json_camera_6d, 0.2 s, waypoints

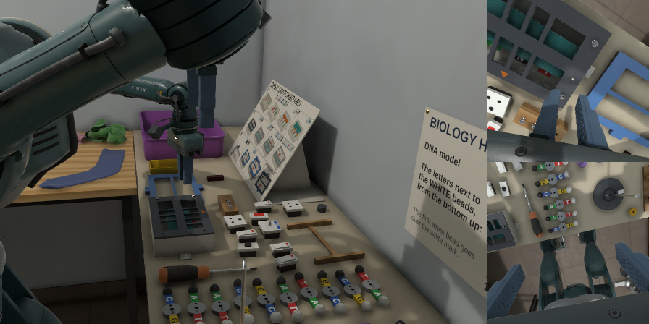R -65 -80 698, -4 94 35, 24 35 -91, 110. L -146 38 1177, -3 94 34, -51 -31 80, 20. Base. Camera 562, 4 -94 -35
{"right": {"position": [-0.065, -0.080, 0.698], "rotation": [0.971, -0.051, 0.234, 0.237, 0.351, -0.906], "gripper": 0.110}, "left": {"position": [-0.146, 0.038, 1.177], "rotation": [-0.860, 0.147, -0.489, -0.510, -0.308, 0.803], "gripper": 0.020}, "base": [0.000, 0.000, 0.000]}

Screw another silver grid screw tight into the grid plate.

{"right": {"position": [-0.065, -0.081, 0.697], "rotation": [0.971, -0.051, 0.234, 0.237, 0.351, -0.906], "gripper": 0.110}, "left": {"position": [-0.046, 0.039, 1.199], "rotation": [0.150, 0.347, -0.926, -0.988, 0.026, -0.150], "gripper": 0.020}, "base": [0.001, 0.000, 0.000]}
